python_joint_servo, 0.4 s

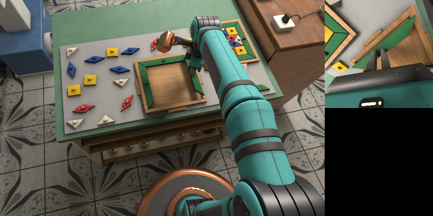R joints 9 -2 112 0 70 -71, 613 -85 68, 0 0 -100, -88 47 0, 12. Base. Camera 147 191 815, 39 -14 -91, -22 -97 5
arm.servo_j([0.152, -0.033, 1.947, -0.004, 1.228, -1.236])
arm.gripper.move(0.012)
base.move(0.000, 0.000, 0.000)

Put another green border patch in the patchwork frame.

arm.servo_j([0.152, -0.027, 1.975, -0.004, 1.194, -1.236])
arm.gripper.move(0.000)
